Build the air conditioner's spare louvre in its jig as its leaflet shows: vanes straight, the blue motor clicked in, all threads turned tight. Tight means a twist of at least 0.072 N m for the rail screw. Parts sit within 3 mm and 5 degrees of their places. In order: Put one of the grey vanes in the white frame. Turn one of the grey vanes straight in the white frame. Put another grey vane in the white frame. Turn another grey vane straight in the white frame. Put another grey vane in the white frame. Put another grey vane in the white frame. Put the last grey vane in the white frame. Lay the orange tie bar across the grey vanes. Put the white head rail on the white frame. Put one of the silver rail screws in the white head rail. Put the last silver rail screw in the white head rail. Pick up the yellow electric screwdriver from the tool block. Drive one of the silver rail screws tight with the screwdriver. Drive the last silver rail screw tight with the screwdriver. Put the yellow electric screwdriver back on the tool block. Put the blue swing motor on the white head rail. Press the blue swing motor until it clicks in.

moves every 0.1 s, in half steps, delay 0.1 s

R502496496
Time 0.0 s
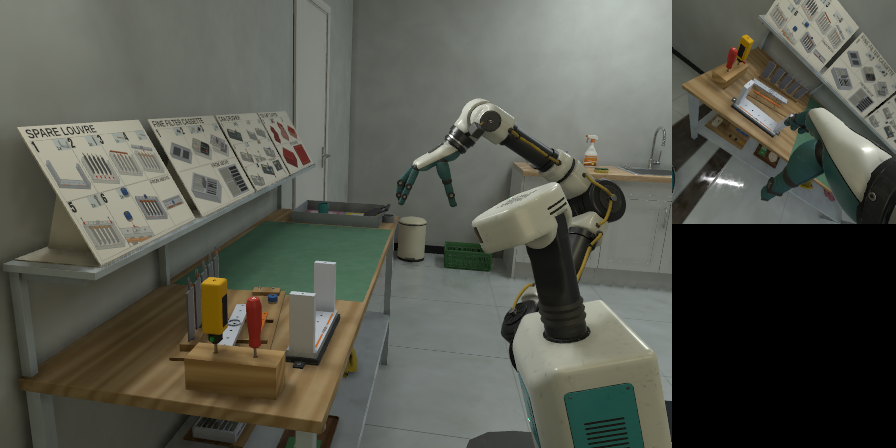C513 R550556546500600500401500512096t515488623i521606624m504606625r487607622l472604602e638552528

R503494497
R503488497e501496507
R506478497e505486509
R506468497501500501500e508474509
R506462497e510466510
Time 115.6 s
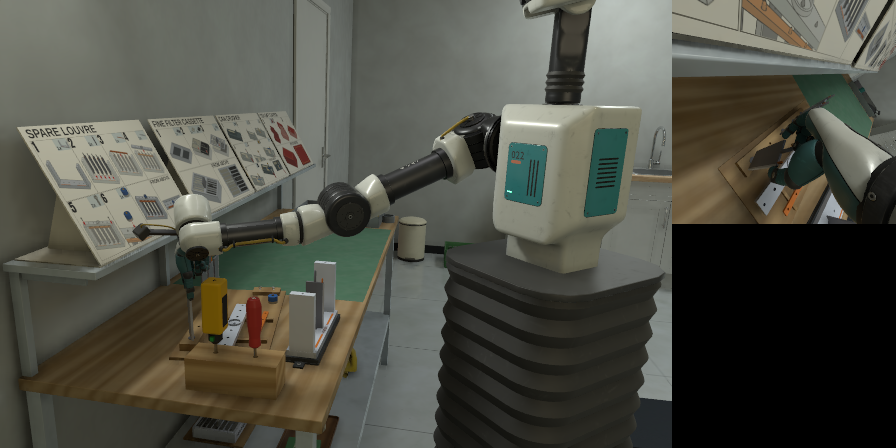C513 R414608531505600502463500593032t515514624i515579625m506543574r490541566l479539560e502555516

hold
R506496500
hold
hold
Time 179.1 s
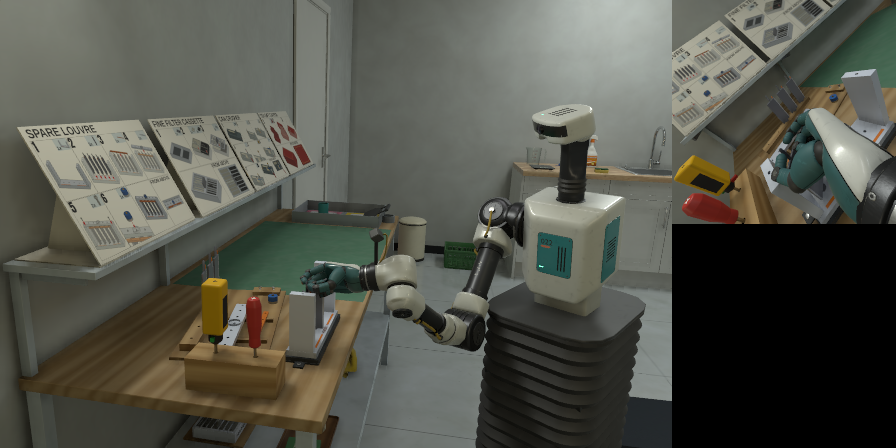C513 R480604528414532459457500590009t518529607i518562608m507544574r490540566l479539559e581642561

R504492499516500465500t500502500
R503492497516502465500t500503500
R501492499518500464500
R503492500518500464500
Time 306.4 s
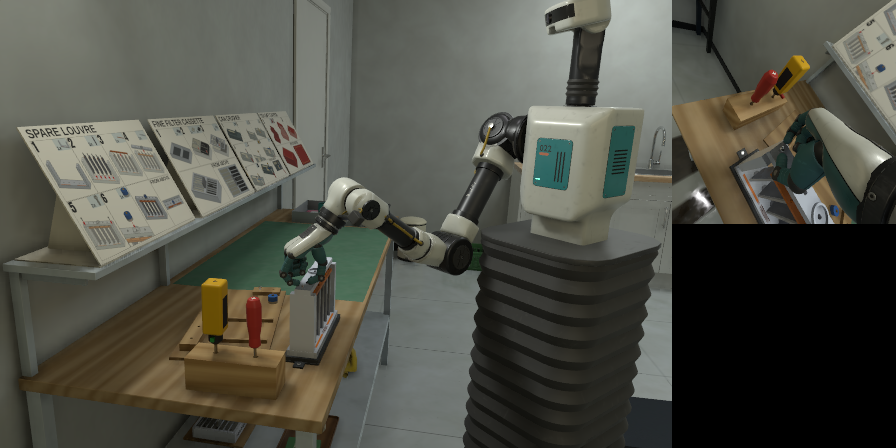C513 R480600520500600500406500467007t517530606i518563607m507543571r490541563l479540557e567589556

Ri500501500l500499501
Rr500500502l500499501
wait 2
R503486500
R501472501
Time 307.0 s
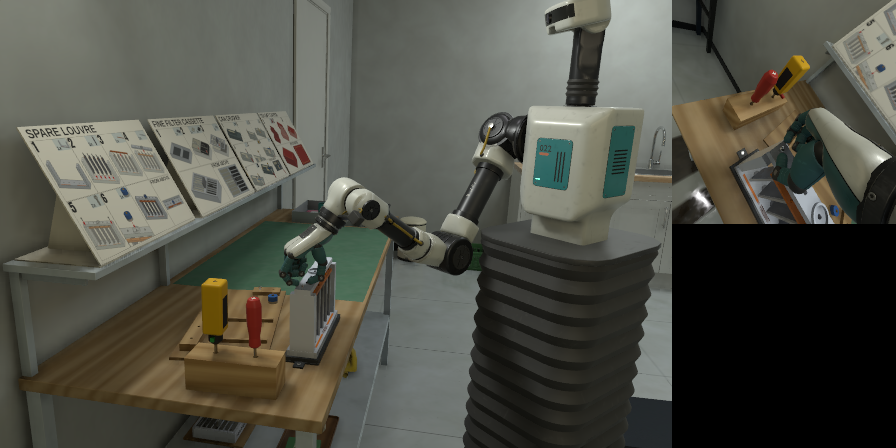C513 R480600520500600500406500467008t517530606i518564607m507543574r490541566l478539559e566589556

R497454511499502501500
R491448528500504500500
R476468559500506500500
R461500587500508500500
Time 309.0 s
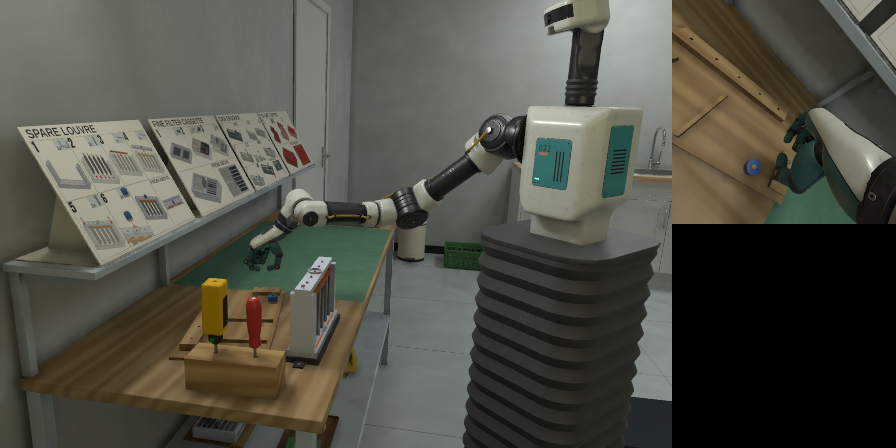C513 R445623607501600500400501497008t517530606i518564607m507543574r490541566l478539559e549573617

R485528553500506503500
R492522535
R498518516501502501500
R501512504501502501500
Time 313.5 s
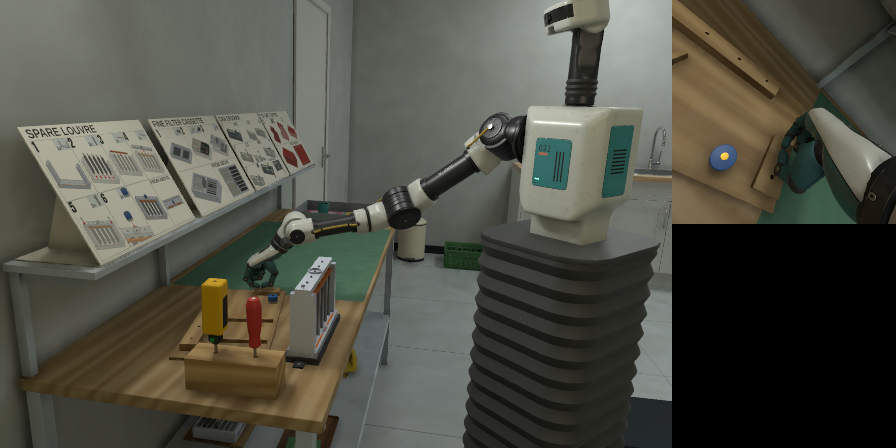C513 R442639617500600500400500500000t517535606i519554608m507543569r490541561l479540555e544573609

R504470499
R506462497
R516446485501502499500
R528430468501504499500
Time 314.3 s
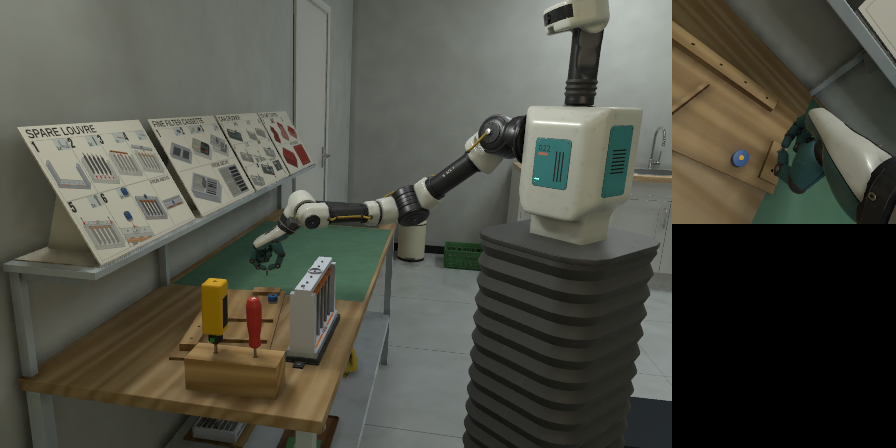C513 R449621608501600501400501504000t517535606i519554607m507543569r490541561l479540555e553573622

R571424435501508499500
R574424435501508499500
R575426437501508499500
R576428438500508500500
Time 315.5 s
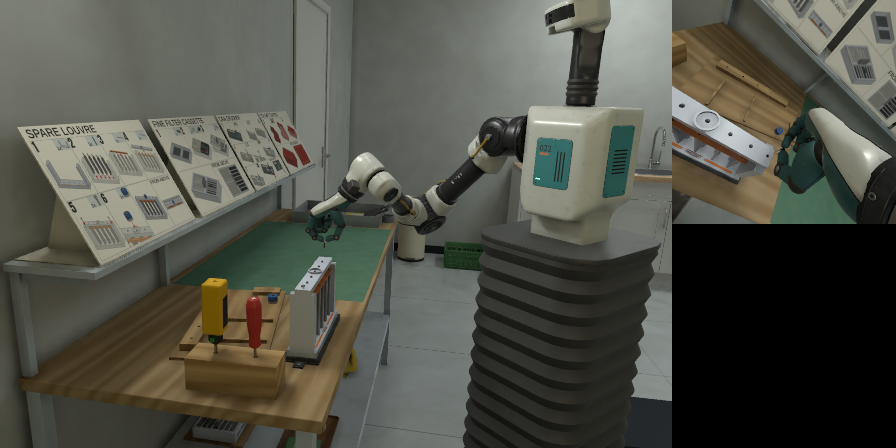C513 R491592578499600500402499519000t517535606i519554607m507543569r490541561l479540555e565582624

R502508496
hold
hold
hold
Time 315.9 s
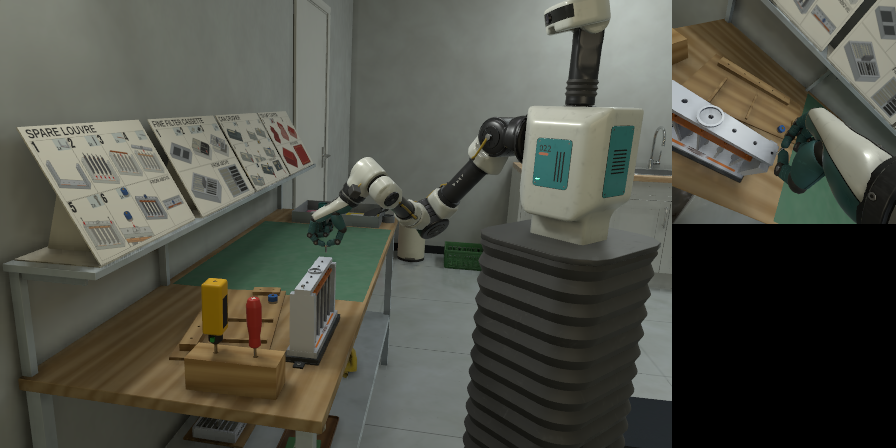C513 R491594577500600500402500519000t517535606i519554608m507544568r490541561l479540555e566583623

R500496497
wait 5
R499498496
R499500496
hold
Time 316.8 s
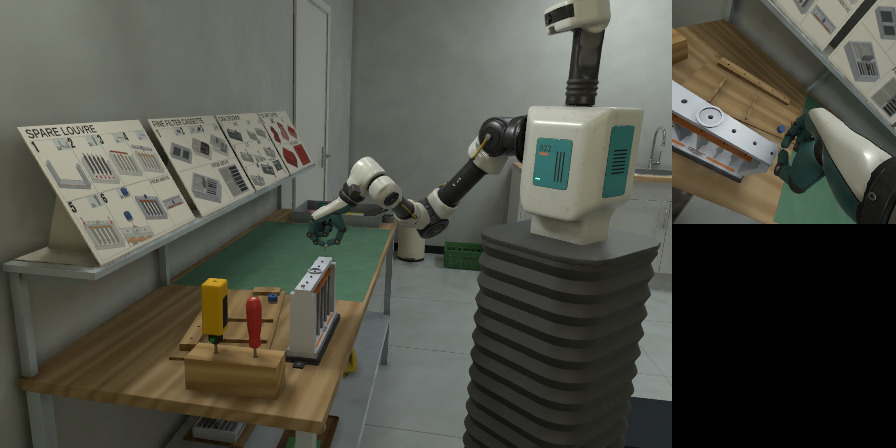C513 R490594577500600500402500519000t517535606i519554608m507544568r490541561l479540555e566583623

R502498496
hold
hold
R502502496
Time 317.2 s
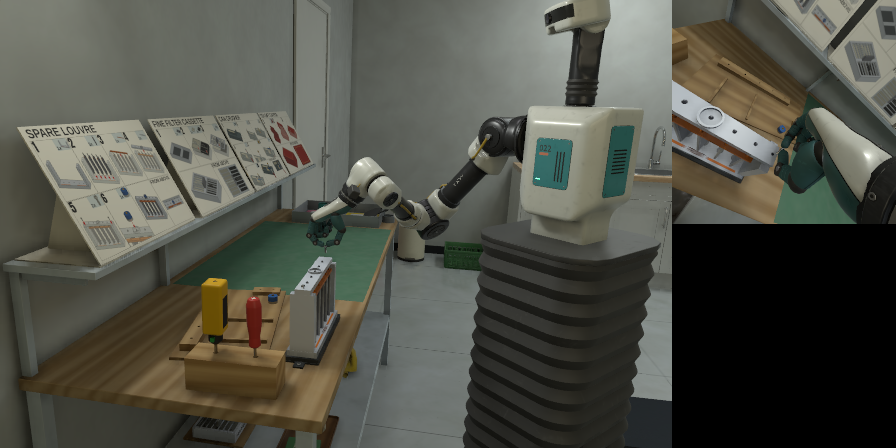C513 R490594577500600500402500519000t517535606i519554608m507544568r490541561l479540555e566583622

R500506494
R500510494
R500508494
hold
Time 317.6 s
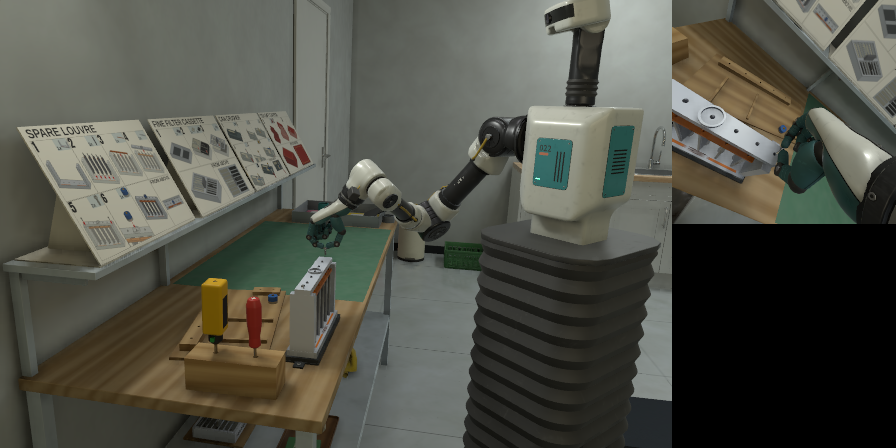C513 R490596577500600500402500519000t517535606i519554608m507544568r490541561l479540555e567585620

R502500496
hold
hold
hold
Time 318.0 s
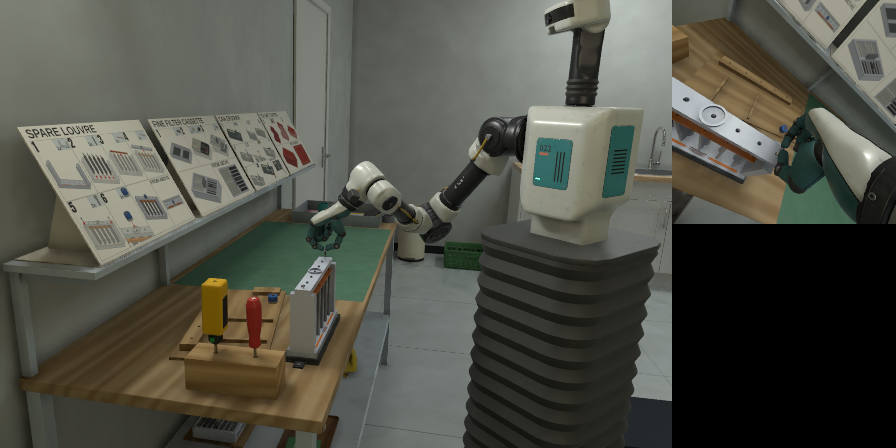C513 R490597576500600500402500519000t517535606i519554608m507544568r490541561l479540555e567586620

hold
R501498499
R501500499
R501502499
R500504497
R502504496i501497498
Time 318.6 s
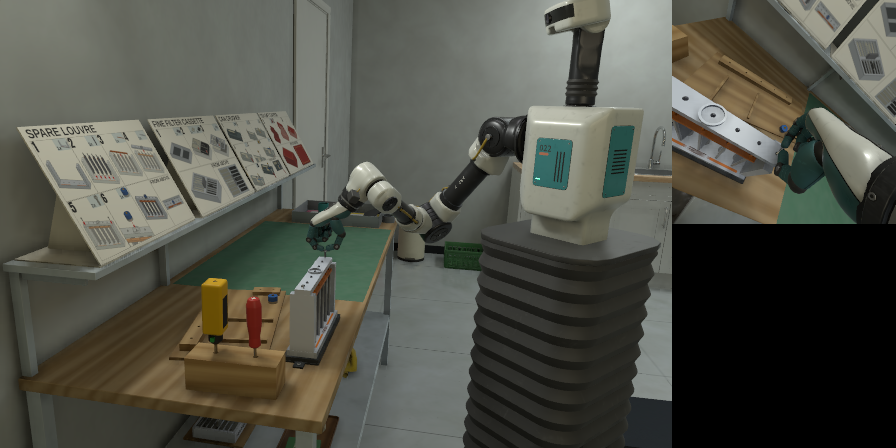C513 R490597577500600500402500519000t517535606i519554608m507544568r490541561l479540555e568585620

R502502496
hold
hold
R501500499
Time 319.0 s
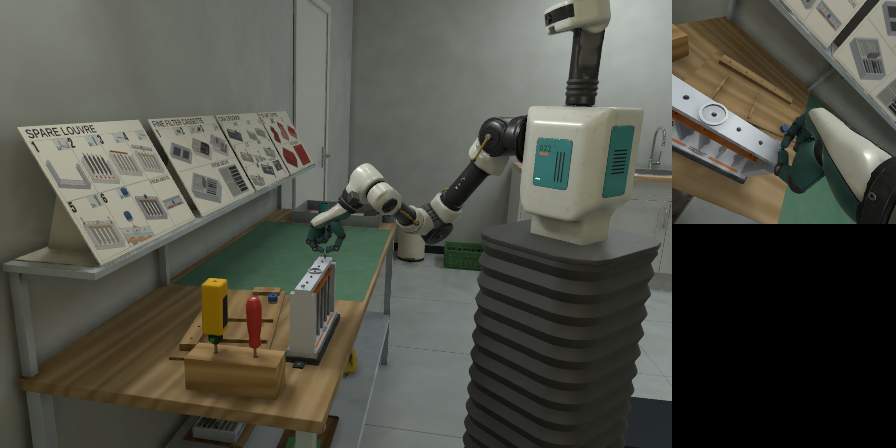C513 R490598576500600500402500519000t517535606i519554608m507544568r490541561l479540555e568586620

R501502499
hold
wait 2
R500500497
R501504499
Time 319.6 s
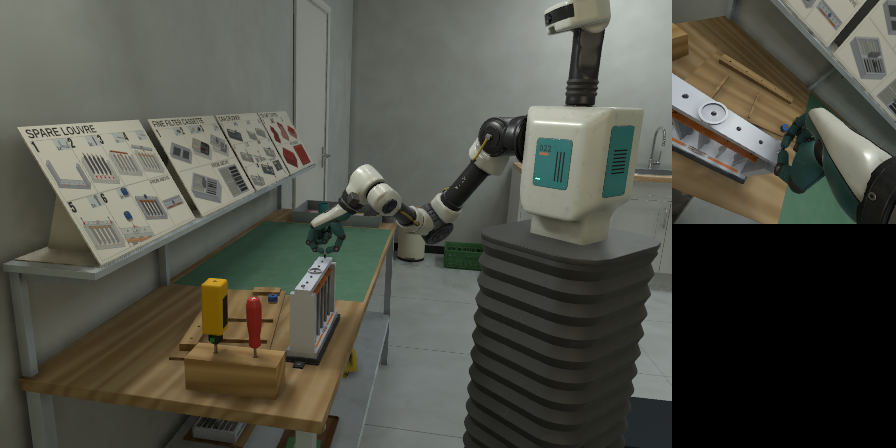C513 R490599576500600500402500519000t517535606i519554608m507544568r490541561l479540555e569586620

R503504497
R503504497
hold
hold
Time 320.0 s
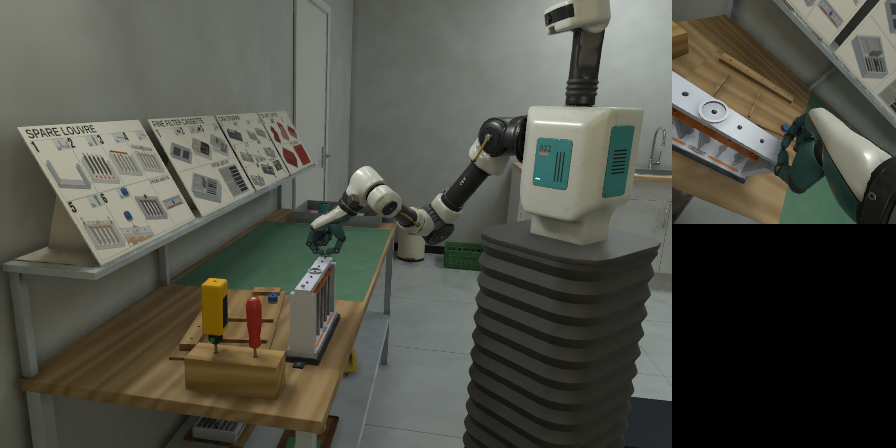C513 R490600577500600500402500519000t517535606i519554608m507544568r490541561l479540555e569587620

hold
Rt501502499i500498499
Rt500501500i500499500
Rt500499500i500501500
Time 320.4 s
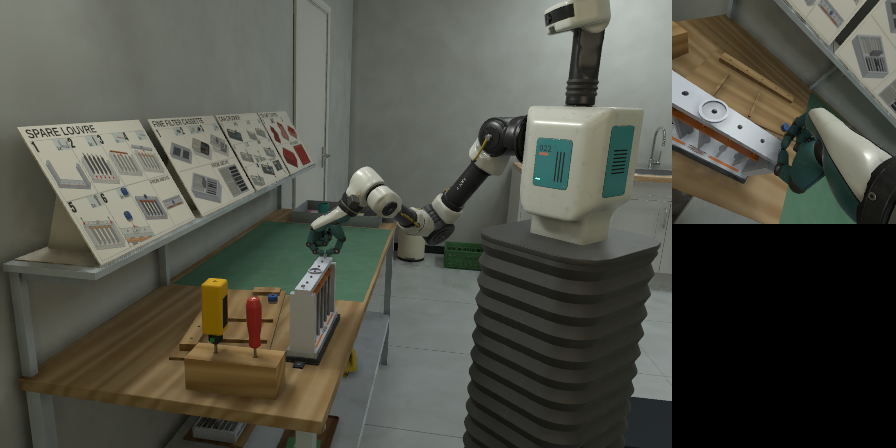C513 R490600577500600500402500519000t517535606i519554608m507544568r490541561l479540555e569587620

Rt500496500i500503500
Rt500494500i500506500
Rt500496500i499509500m500500503r500500502l500500502
Rm500499504r500498503l500499503
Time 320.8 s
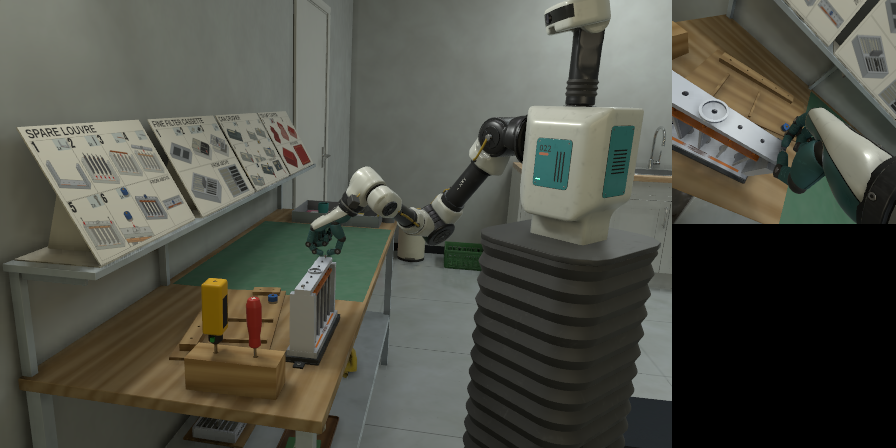C513 R490600577500600500402500519005t517531606i519558608m507544568r490541561l479540555e569587620

Rm499499505r500498503
Rr500499503l500499502
hold
Rm500500501l500500501
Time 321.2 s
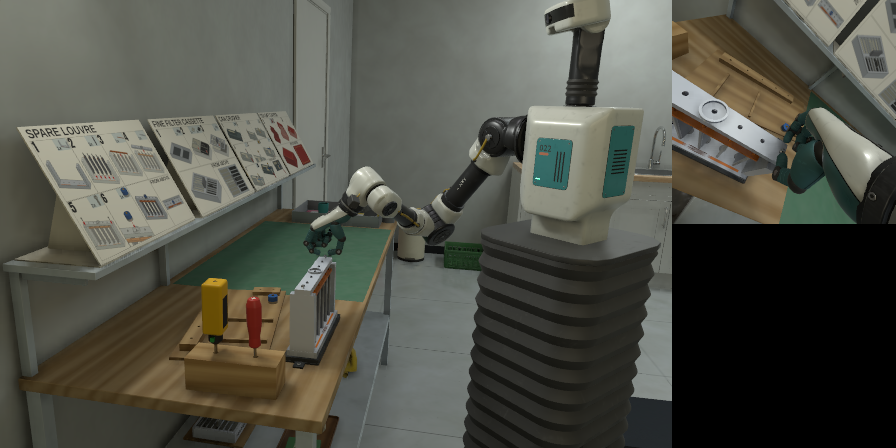C513 R490600577500600500402500519008t517530606i518564608m506543573r491540564l479539559e569587620

Rr500500501
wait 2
R500488497
R500476497
R500454497
R501438499
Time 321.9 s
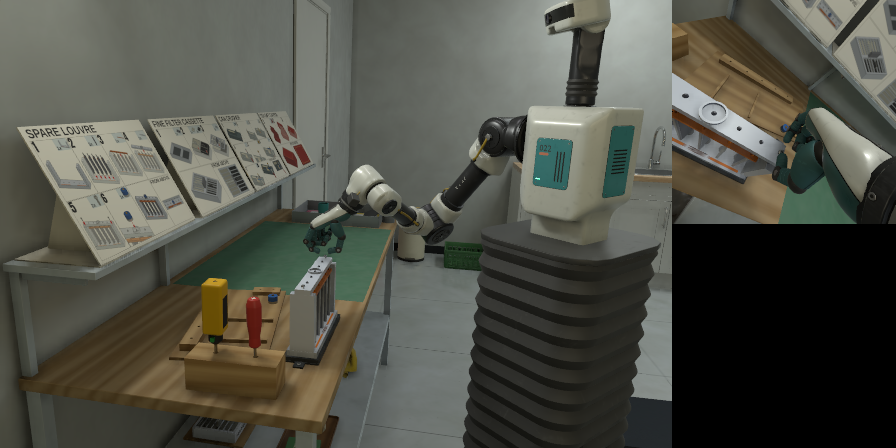C513 R490597576500600500402500519008t517530606i518564608m506543574r491540566l478539559e567585621

R503424497
R503426497
R502450496
R500478497
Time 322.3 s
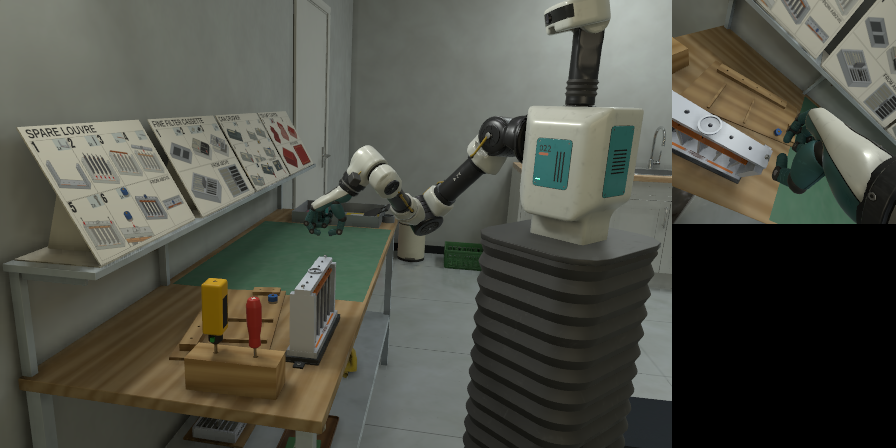C513 R490585577500600500402500519008t517530606i518564608m506543574r491540566l478539559e561580623

hold
hold
R502496496
hold
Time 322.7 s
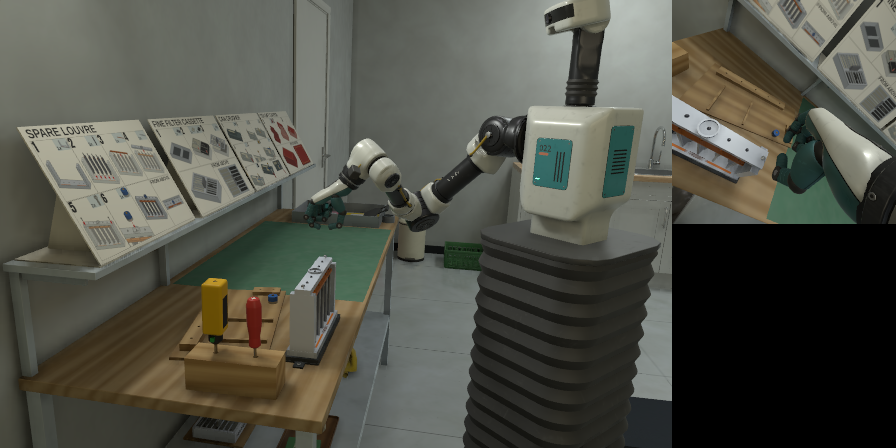C513 R490583577500600500402500519008t517530606i518564608m506543574r491540566l478539559e559578623

hold
R502498496t500499501i499501501m500500501
Rt501494508i499509510m500501512
Rt501481517i498524517m499511532
Rt500468517i502535514m498540547
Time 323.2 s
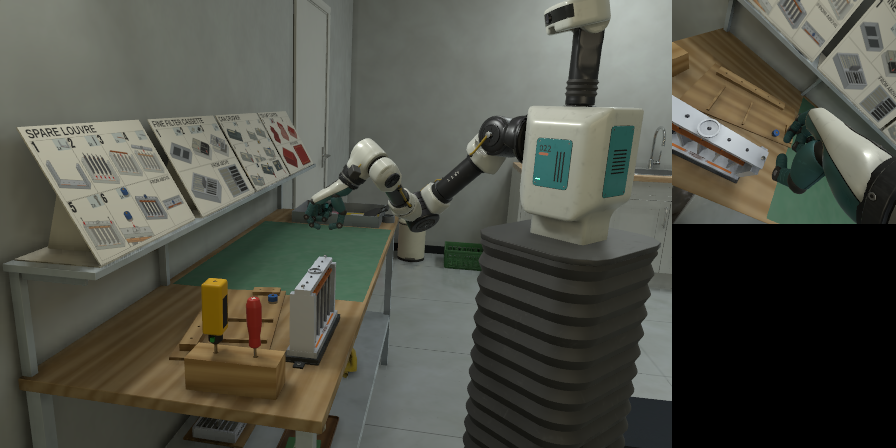C513 R490583577500600500402500519011t517529608i517566611m506543577r491540566l478539559e559578623

Rt498467509i504531505m500560538
Rt498476501i506517499m501545520
Rt498488498i505506499m502526502
Rm501511499
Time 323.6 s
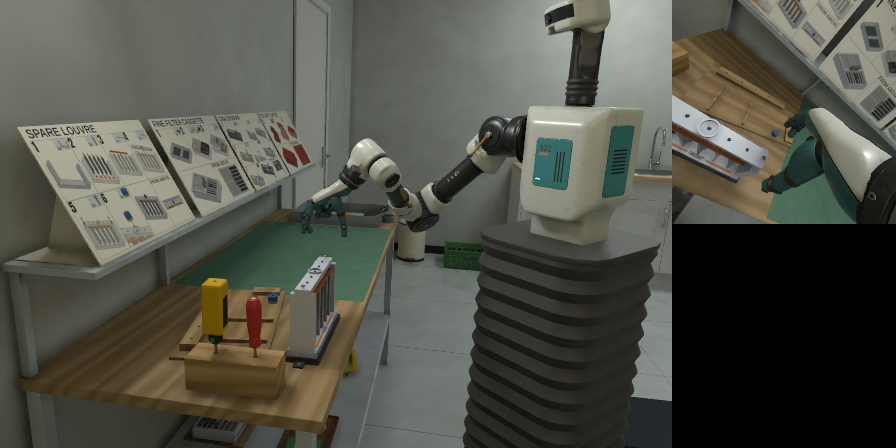C513 R490583577500600500402500519095t516491624i521605624m506598626r491540566l478539559e559578623

Rt499498499
hold
R499498493497500500500t499508501i500496501m500494500
R480500470486500502500t500517501i500488501m500488500
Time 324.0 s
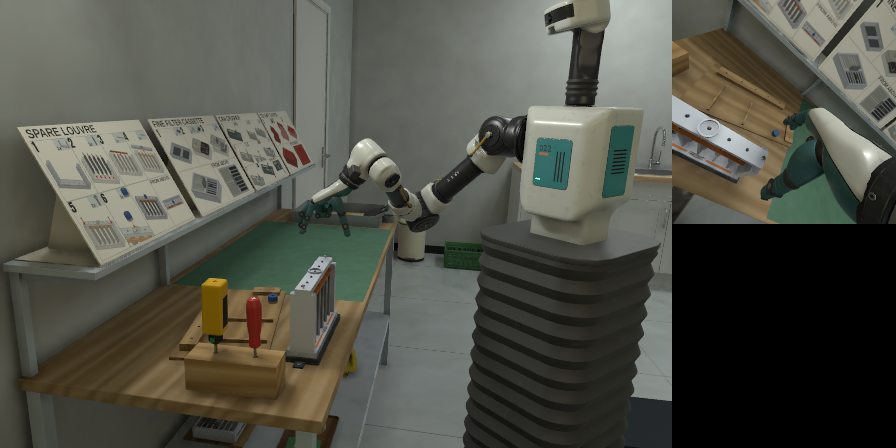C513 R490583577500600500402500519096t515488623i523606624m506606625r491540566l478539559e559578623

R456502445473498504500t500516501i500487501m500487500
R442502425464498506500t500512500i500489500m500488500
R440502422462498506500i500491500m500495500
R438504421460498508500t500503500i500496500m500495500
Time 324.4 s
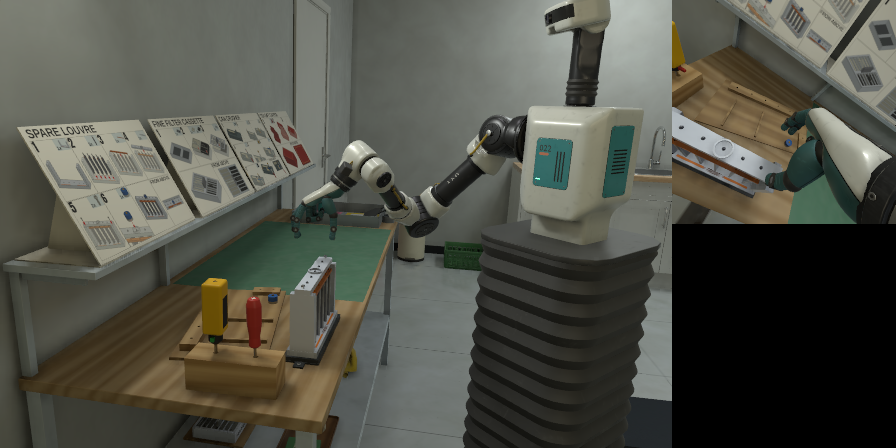C513 R481583565497598481402501518070t515506624i523591626m506591625r491540566l478539559e557582612

R440504422460498508500i500496500m500496500
R440504419460498508500t500505500i500501500m500498500
R441502421460500508500t500501500i500498500m500498500
R441504421460500508500
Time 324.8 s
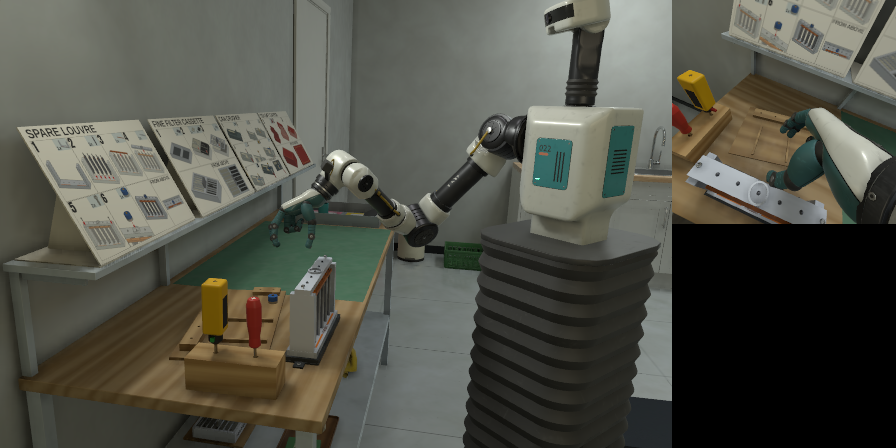C513 R470585551495591459401501516063t515508624i523587626m506587625r491540566l478539559e555584604

R441504421460500508500t500498500
R443504419460500508500m500499500
R441504418460500508500
R445504419463500508500
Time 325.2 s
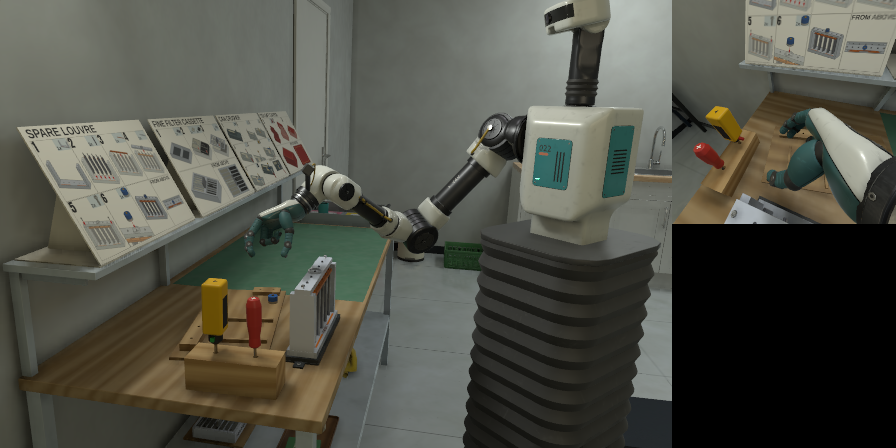C513 R456585532491574433401501515062t515509624i523585626m506586625r491540566l478539559e552585588

R448504425463500508500
R454502431466502508500
R462502440470502506500
R472500450477502505500
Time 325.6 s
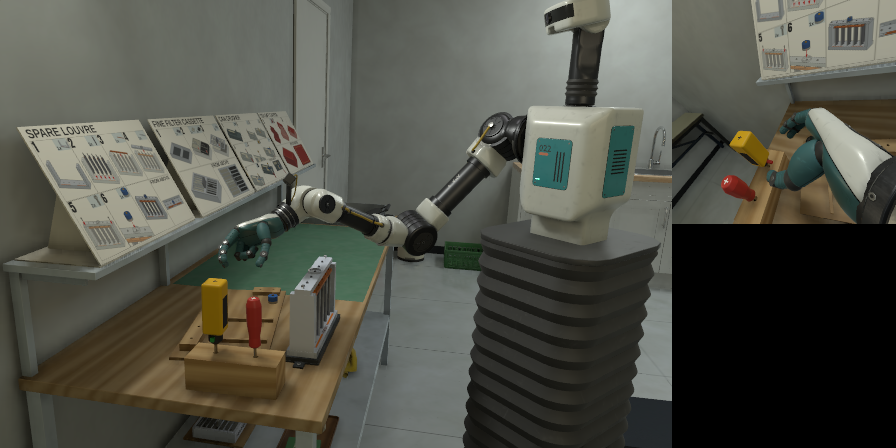C513 R446586518489557419401501514062t515508624i523585626m506586625r491540566l478539559e549583579

R478500463482502504500
R486498474487502504500
R493498484491502503500
R497496491
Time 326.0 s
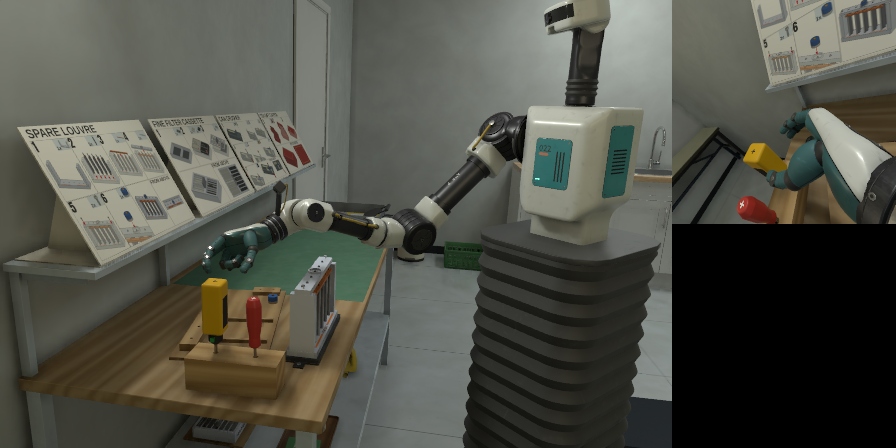C513 R440586509487545412401500515062t515508624i523585626m506586625r491540566l478539559e547580573

hold
hold
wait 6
R504494502
R506494503
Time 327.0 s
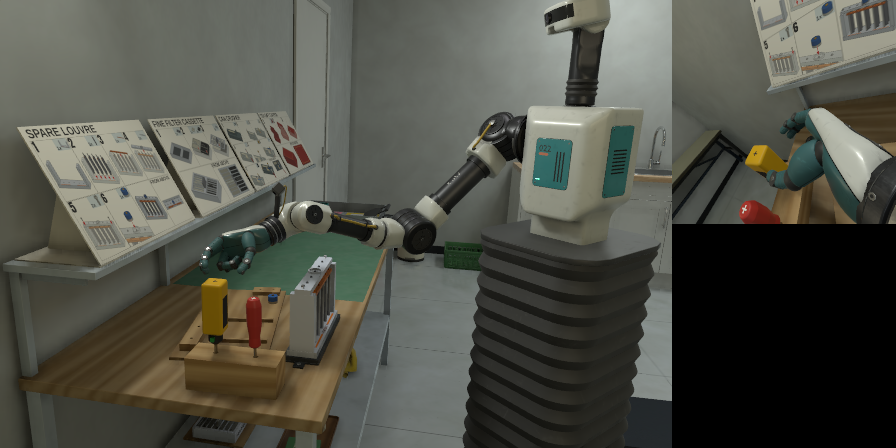C513 R440586508486544411401500515062t515508624i523585626m506586625r491540566l478539559e547580572

hold
hold
hold
R502512476500498500500
R501528452500496500500
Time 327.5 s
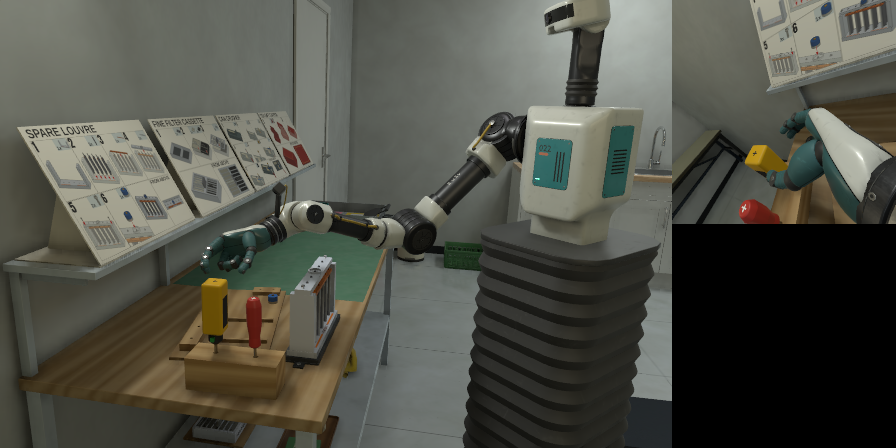C513 R440586509486544411401500515062t515508624i523585626m506586625r491540566l478539559e547580572

R499536435
R496528438500498500500
R497520450
R499512467
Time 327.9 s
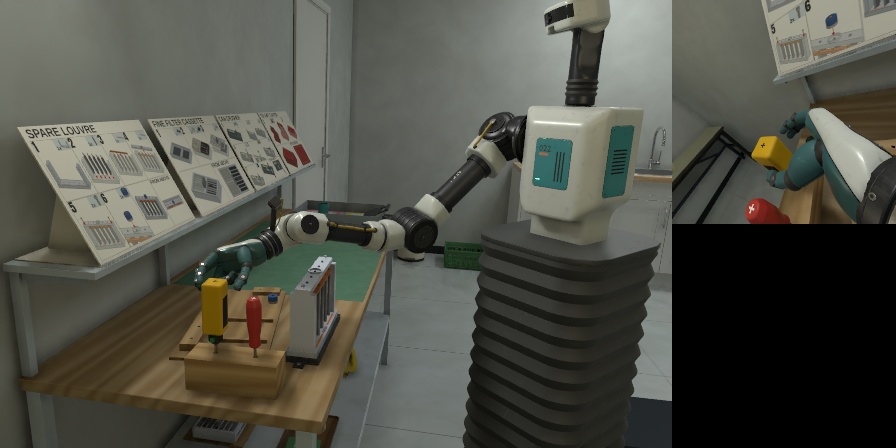C513 R439594496489544411401500513062t515508624i523585626m506586625r491540566l478539559e545575561

R502504484
hold
hold
hold
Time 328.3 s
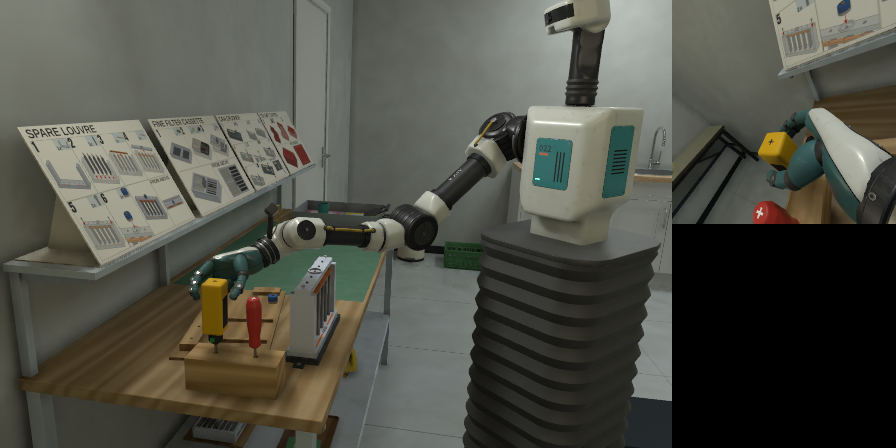C513 R438595494488544411401500513062t515508624i523585626m506586625r491540566l478539559e545574560

R504498499
hold
Rt500506500i500496500m500495500
hold
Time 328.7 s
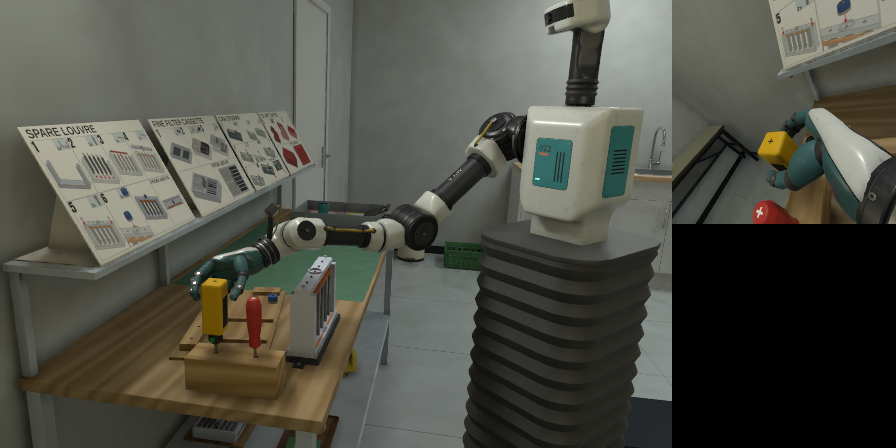C513 R438595493488544411401500513060t515509624i523585626m506585625r491540566l478539559e545574560

Ri500496500m500495500
Rt500504500i500496500m500495500
Rt500504500i500495500m500495500
Rt500504500i500495500m500495500
